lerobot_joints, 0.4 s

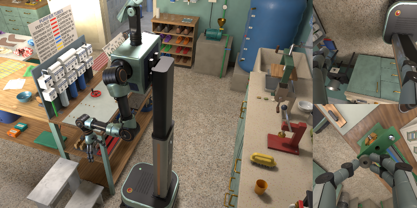R joints 9 62 70 60 -89 16, 416 -643 232, 0 0 -100, 83 -56 0, 18, tips 0 -18 145, 12 16 147, -12 17 146. L joints -19 8 109 -1 -111 90, 223 311 77, -36 17 -92, -5 -99 -16, 126, tips 0 75 145, 12 -74 147, -12 -74 147. Torso joints 934. Base. Camera -485 1157 1293, 27 -74 -62, -94 -34 -1
{"right_j1.pos": 9.0, "right_j2.pos": 61.6, "right_j3.pos": 69.5, "right_j4.pos": 60.2, "right_j5.pos": -89.0, "right_j6.pos": 16.0, "right_grip.pos": 14, "right_thumb_x.pos": 0.0, "right_thumb_y.pos": -18.4, "right_thumb_z.pos": 145.3, "right_index_x.pos": 11.5, "right_index_y.pos": 16.4, "right_index_z.pos": 146.7, "right_middle_x.pos": -11.5, "right_middle_y.pos": 16.5, "right_middle_z.pos": 146.3, "left_j1.pos": -19.5, "left_j2.pos": 8.3, "left_j3.pos": 109.1, "left_j4.pos": -1.4, "left_j5.pos": -111.1, "left_j6.pos": 89.7, "left_grip.pos": 100, "left_thumb_x.pos": 0.0, "left_thumb_y.pos": 75.1, "left_thumb_z.pos": 145.4, "left_index_x.pos": 11.5, "left_index_y.pos": -74.1, "left_index_z.pos": 146.5, "left_middle_x.pos": -11.5, "left_middle_y.pos": -74.1, "left_middle_z.pos": 146.5, "t1.pos": 934.1, "forward.pos": 0.0, "left.pos": 0.0, "turn_left.pos": 0.0}

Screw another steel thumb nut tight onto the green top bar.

{"right_j1.pos": 8.9, "right_j2.pos": 61.3, "right_j3.pos": 69.7, "right_j4.pos": 59.8, "right_j5.pos": -88.7, "right_j6.pos": 69.4, "right_grip.pos": 1, "right_thumb_x.pos": 0.0, "right_thumb_y.pos": -11.5, "right_thumb_z.pos": 143.0, "right_index_x.pos": 11.5, "right_index_y.pos": 10.9, "right_index_z.pos": 144.7, "right_middle_x.pos": -11.5, "right_middle_y.pos": 11.7, "right_middle_z.pos": 144.5, "left_j1.pos": -19.4, "left_j2.pos": 8.3, "left_j3.pos": 109.1, "left_j4.pos": -1.5, "left_j5.pos": -111.2, "left_j6.pos": 89.7, "left_grip.pos": 100, "left_thumb_x.pos": 0.0, "left_thumb_y.pos": 75.2, "left_thumb_z.pos": 145.4, "left_index_x.pos": 11.5, "left_index_y.pos": -74.1, "left_index_z.pos": 146.5, "left_middle_x.pos": -11.5, "left_middle_y.pos": -74.1, "left_middle_z.pos": 146.5, "t1.pos": 934.0, "forward.pos": 0.0, "left.pos": 0.0, "turn_left.pos": 0.0}
